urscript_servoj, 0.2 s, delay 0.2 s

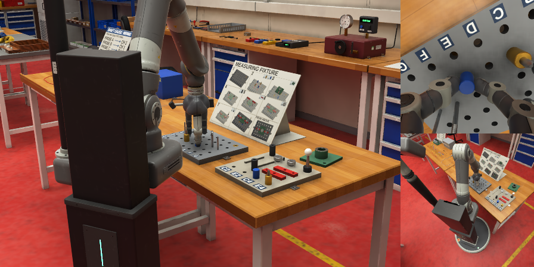R joints -5 21 -2 123 -10 41 -35, 501 29 54, 1 -1 -100, 88 48 1, 16, tips 0 -21 176, 30 96 176, 0 18 178, -30 95 176. Torso joints 732. Base. Camera -1105 -778 674, 85 42 -32, 44 -90 -3
servoj([-0.0949, 0.3663, -0.0280, 2.1466, -0.1787, 0.7145, -0.6196])
rq_move(229)
set_thumb([0.000, -0.021, 0.176])
set_index([0.030, 0.096, 0.176])
set_middle([0.000, 0.018, 0.178])
set_ring([-0.030, 0.095, 0.176])
set_torso([0.732])
set_base([0.000, 0.000, 0.0000])

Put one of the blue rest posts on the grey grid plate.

servoj([-0.0946, 0.3728, -0.0274, 2.1482, -0.1760, 0.7041, -0.6167])
rq_move(253)
set_thumb([0.000, -0.014, 0.173])
set_middle([0.000, 0.006, 0.174])
set_base([0.000, 0.000, -0.0005])
